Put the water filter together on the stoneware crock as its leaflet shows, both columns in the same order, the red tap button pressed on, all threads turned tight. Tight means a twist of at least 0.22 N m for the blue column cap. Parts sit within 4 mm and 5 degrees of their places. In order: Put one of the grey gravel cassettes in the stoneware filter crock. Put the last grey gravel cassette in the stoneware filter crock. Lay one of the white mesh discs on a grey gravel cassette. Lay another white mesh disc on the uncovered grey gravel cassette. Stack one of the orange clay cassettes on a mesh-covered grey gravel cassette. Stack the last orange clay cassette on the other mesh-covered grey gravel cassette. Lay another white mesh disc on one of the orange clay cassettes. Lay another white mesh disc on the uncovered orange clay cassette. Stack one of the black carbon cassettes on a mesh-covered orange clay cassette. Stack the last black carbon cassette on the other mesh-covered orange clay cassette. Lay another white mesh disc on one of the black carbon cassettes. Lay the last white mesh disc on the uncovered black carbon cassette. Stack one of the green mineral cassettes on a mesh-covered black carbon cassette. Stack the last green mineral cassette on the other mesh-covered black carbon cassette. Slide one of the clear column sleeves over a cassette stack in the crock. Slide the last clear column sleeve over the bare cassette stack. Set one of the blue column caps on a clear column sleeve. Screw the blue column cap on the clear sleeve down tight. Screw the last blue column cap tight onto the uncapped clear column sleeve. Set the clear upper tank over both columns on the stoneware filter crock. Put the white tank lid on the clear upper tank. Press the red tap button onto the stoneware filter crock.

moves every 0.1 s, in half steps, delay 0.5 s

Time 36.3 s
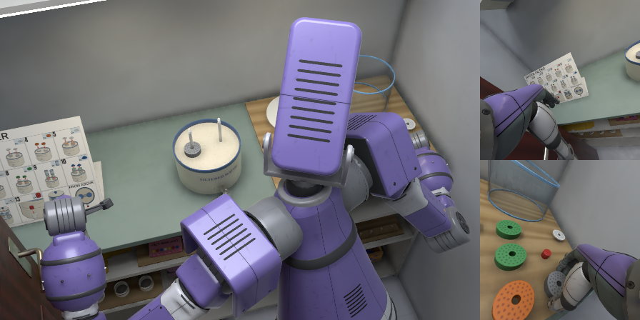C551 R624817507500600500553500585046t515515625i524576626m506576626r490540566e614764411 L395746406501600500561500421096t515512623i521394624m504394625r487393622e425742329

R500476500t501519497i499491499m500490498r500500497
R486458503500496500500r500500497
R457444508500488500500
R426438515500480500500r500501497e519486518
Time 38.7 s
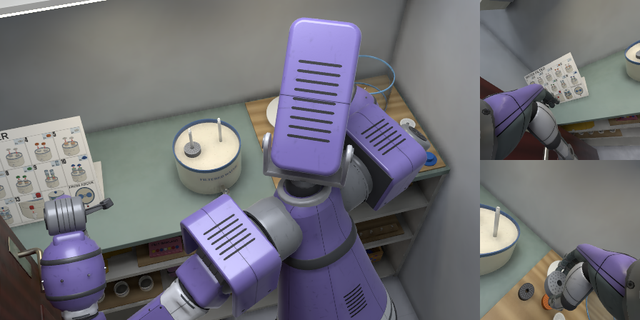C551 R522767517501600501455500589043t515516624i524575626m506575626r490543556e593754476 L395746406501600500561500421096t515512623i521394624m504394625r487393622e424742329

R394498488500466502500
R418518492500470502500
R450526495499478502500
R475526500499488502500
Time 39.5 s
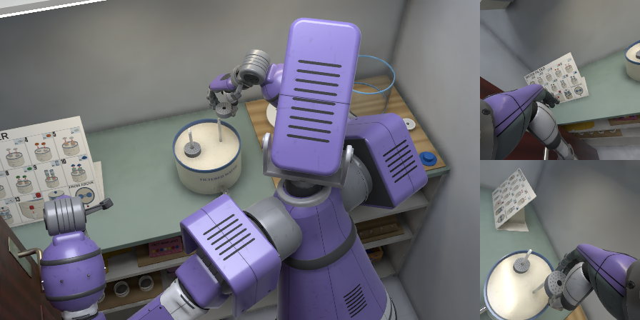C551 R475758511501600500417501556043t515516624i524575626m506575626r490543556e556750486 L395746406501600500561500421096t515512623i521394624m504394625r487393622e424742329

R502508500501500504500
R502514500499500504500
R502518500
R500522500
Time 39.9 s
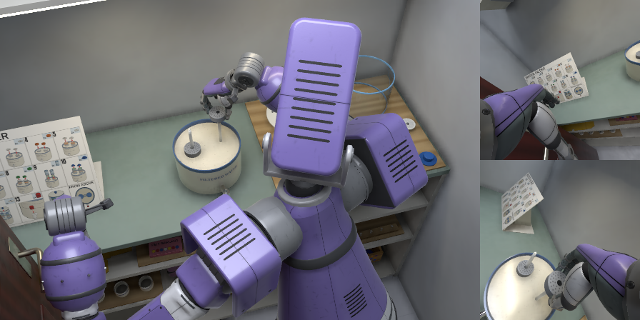C551 R473760511500600500415500553043t515516624i524575626m506575626r490543556e556751486 L395746406501600500561500421096t515512623i521394624m504394625r487393622e425742329

R500536500
R500554500
R500564500
R500566500
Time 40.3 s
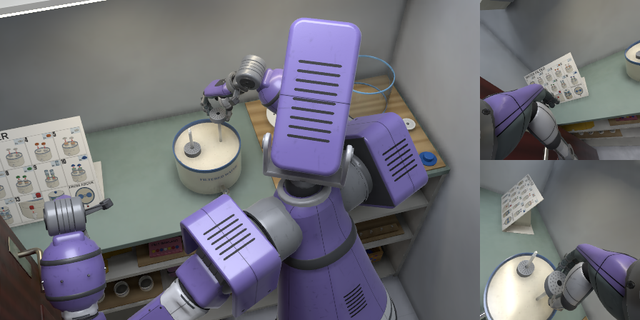C551 R474762511498600500415499553043t515516624i524575626m506575626r490543556e558753485 L395746406501600500561500421096t515512623i521394624m504394625r487393622e425742329

R500566498
R500560500
R500546500
R500530500t501514498i499493499m500492498
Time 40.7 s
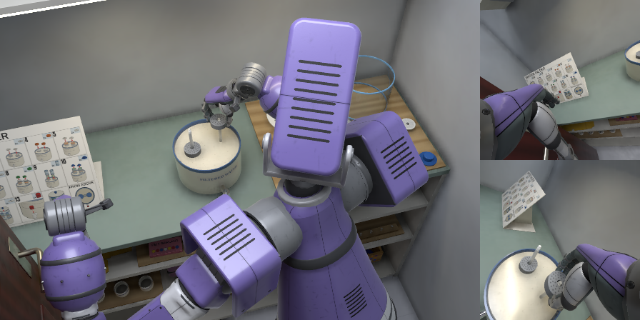C551 R474771511498600500415499553043t515516624i524575626m506575626r490543556e560757482 L395746406501600500561500421096t515512623i521394624m504394625r487393622e425742329

R500514500t500505500i500498500m500497500
R500508500t500499500i500501500m500501500
Rt500499500i500501500m500501500
Rt500499500i500502500m500502500
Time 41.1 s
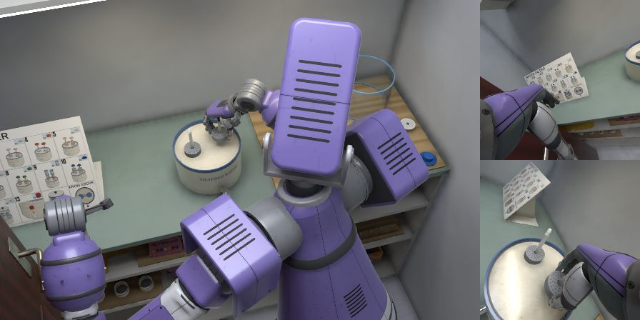C551 R474785511498600499415499553043t515516624i524575626m506575626r490543556e563761478 L395746406501600500561500421096t515512623i521394624m504394625r487393622e425742329

Rt500498500i500503500m500502500
Rt500495500i500506500m500506500r500499501
Rt500496500r500499505
Rt500499500m500503500r500499505
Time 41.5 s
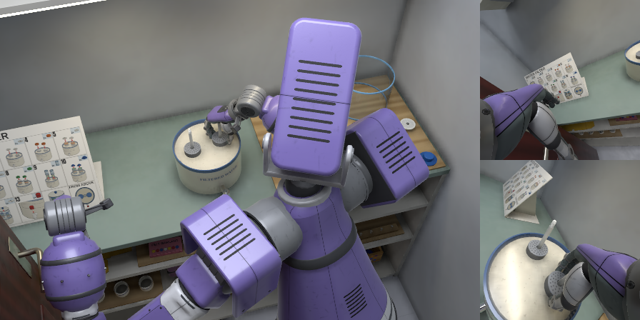C551 R473788511498600500415499553046t515515625i524576626m506576626r490543556e563762477 L395746406501600500561500421096t515512623i521394624m504394625r487393622e425742329

R502500500r500499505
R502486500m500500499r500499505
R500464500r500499504
R500428500500500502500r500499503
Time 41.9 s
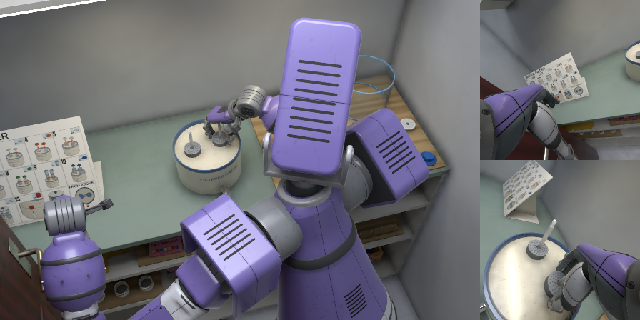C551 R473788511498600500415499553056t515510625i524581626m507582626r490542558e563762477 L395746406501600500561500421096t515512623i521394624m504394625r487393622e425742329

R504402501
R521390503500504500500
R544392504500508498500
R579428506500514498500
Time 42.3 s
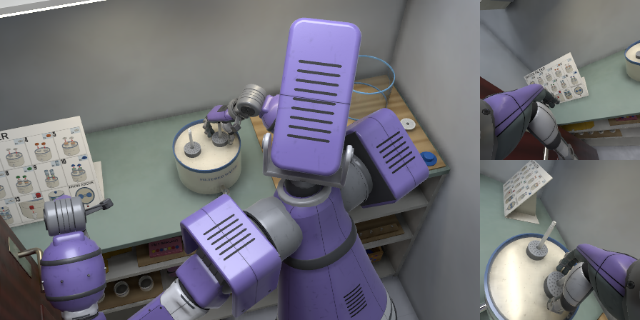C551 R474784511498600500415499553056t515511625i524582626m507582625r490541564e563761478 L395746406501600500561500421096t515512623i521394624m504394625r487393622e425742329

R611468509500520500500
R623506508498524500500
R627526509498524499500
R625536510500524498500
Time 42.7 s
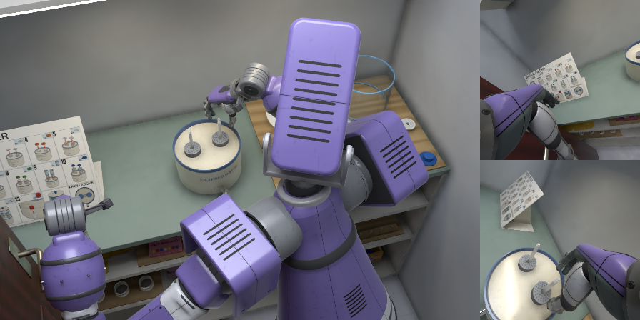C551 R478762511498600500417498556056t515511625i524582626m507582625r490540566e562753484 L395746406501600500561500421096t515512623i521394624m504394625r487393622e424742329

R626536512500524498500
R624536512500522498500e612488433
R624536514500524498500e599492423
R623536517500524498500e579500418
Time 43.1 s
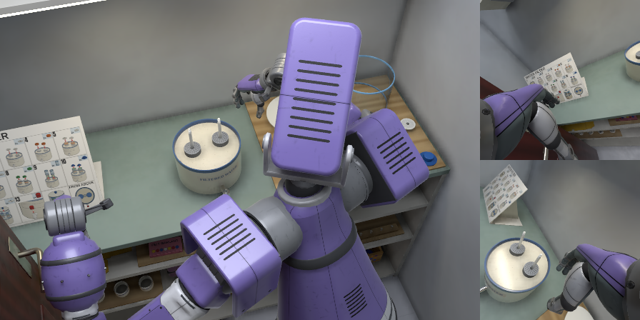C551 R503760513497600500427498568056t515511625i524582626m507582625r490540566e583753481 L395746406501600501561500421096t515512623i521394624m504394625r487393622e425742329

R624538520500524498500e560510414
R623536527500524498500e543516418
R622538529500524498500
R618538532501524498500
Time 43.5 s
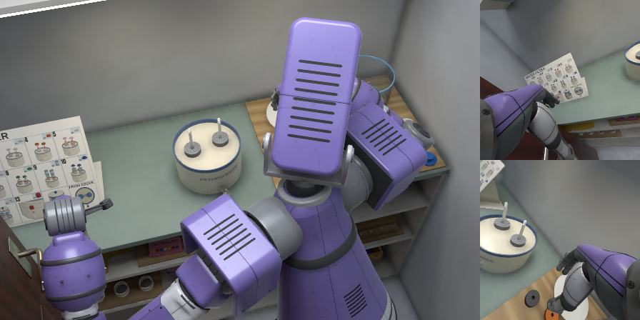C551 R530768516498600501440498580056t515511625i524582626m507582625r490540566e608751467 L395746406501600501561500421096t515512623i521394624m504394625r487393622e425742329

R619538534501524498500
R620538538500524498500
R621536542500524498500
R619536544500524498500
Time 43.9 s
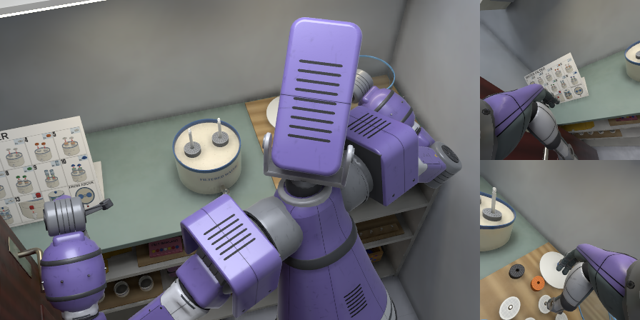C551 R557775521498600501455498589056t515511625i524582626m507582625r490540566e618754449 L395746406501600501561500421096t515512623i521394624m504394625r487393622e425742329

R615536545502524500500
R616538547502524500500
R611538546500524498500
R612540548500522498500
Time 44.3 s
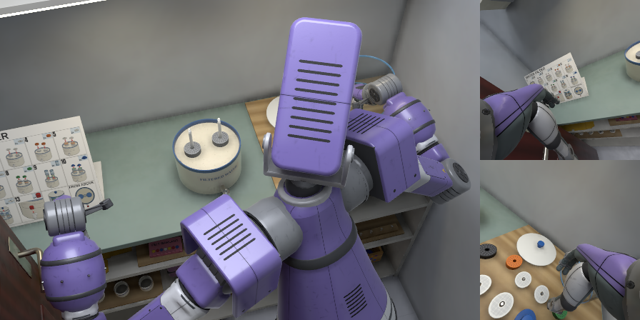C551 R583783529499600502472498596056t515511625i524582626m507582625r490540566e620755440 L395746406501600501561500421096t515512623i521394624m504394625r487393622e425742329

R609546544501520498500
R600556540501518498500
R583560532501514498500
R556552522502510500500
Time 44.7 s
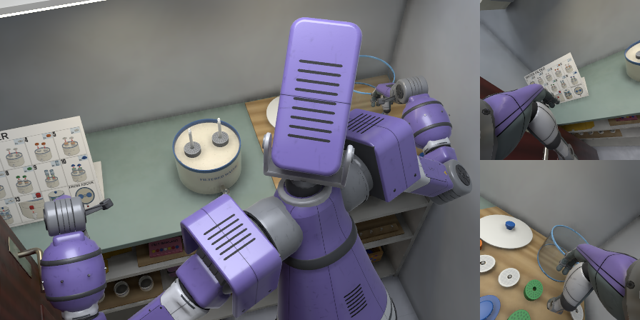C551 R608791539499600502489498599056t515511625i524582626m507582625r490540566e620755442 L395746406501600501561500421096t515512623i521394624m504394625r487393622e425742329

R529540512
R510520506
hold
hold
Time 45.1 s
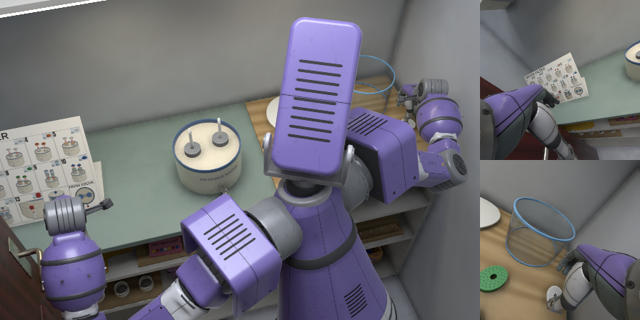C551 R630802548500600502502498600056t515511625i524582626m507582625r490540566e619752450 L395746406501600501561500421096t515512623i521394624m504394625r487393622e425742329

hold
R500512498500500498500
R500524498
R500534498
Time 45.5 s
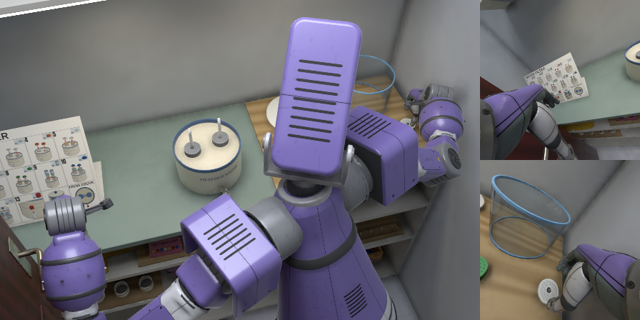C551 R634807549500600502504498600056t515511625i524582626m507582625r490540566e617752452 L395746406501600500561500421096t515512623i521394624m504394625r487393622e425742329

R498538500
R498532500
R500524500t500502500i500498500m500497501
R500514500t500504500i500496500m500495501
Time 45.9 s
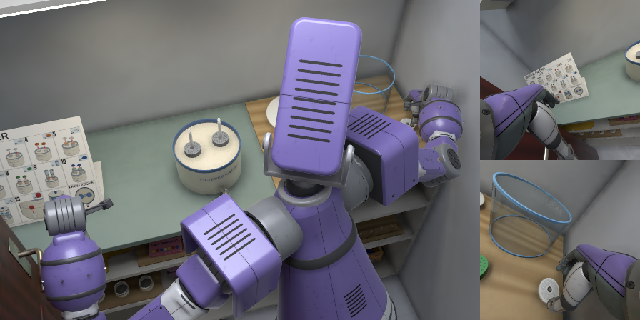C551 R634810549501600502504498600056t515511625i524582626m507582625r490540566e617753452 L395746406501600500561500421096t515512623i521394624m504394625r487393622e425742329

R500506500t500504500i500495500m500495500
R500502500t500504500i500495500m500494500
Rt500504500i500495500
Rt500500499i500498500m500497500
